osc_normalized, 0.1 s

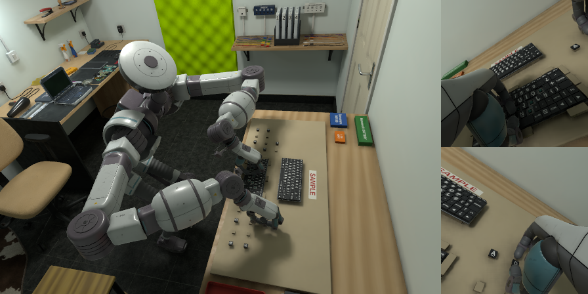R 704 -422 21, 0 0 -100, 99 -12 0, 5, tips 24 40 134, 26 77 135, 8 55 93. L 614 -169 21, 0 -1 -100, -100 -6 0, 1, tips 24 -42 133, 27 -72 136, 9 -55 79. Camera 780 -1047 964, -24 72 -65, 97 21 -11

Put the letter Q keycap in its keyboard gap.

[0.000, 0.000, 0.000, 0.000, 0.000, -0.014, 1.00, 0.000, 0.006, 0.000, 0.006, -0.006, 0.000, 0.000, 0.000, 0.000, 0.000, 0.000, 0.000, 0.000, 0.000, 0.000, 0.99, -0.006, 0.006, 0.006, 0.000, -0.006, 0.006, 0.000, 0.000, 0.000]
